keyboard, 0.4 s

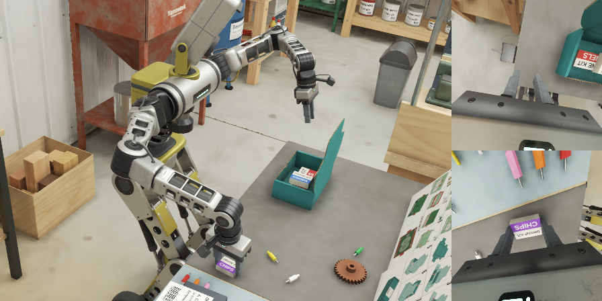R 97 1001 1039, 10 98 17, -84 -1 54, 54. L 384 878 1688, 23 97 -11, -44 0 -90, 29. Base. Camera 1020, 5 53 85, 100 -9 0

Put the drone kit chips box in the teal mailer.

R> r57 x10
